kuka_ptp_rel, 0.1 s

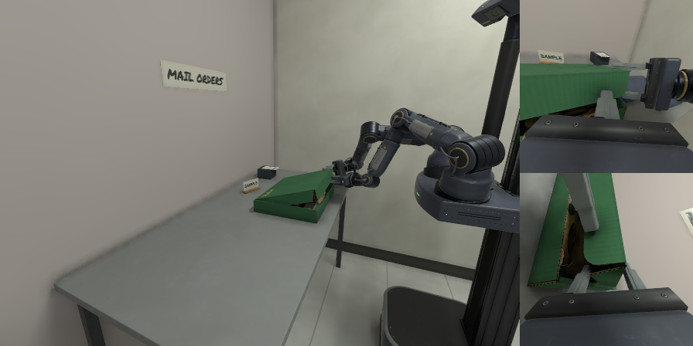R joints -10 89 -66 86 -38 -101 -36, 618 -208 122, 68 71 -21, 30 -1 95, 59. L joints -55 90 -32 96 15 -65 21, 560 -146 123, 85 -49 -16, -49 -87 9, 0. Torso joints 585. Base. Camera 348 1212 520, 44 -86 -27, -89 -45 -2

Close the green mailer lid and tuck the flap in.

R: GRIP(66.2)
L: PTP_REL {A1 -0.22, A2 0.63, A3 -0.11, A4 -0.08, A5 0.83, A6 -1.49, A7 -0.63}
L: GRIP(4.4)
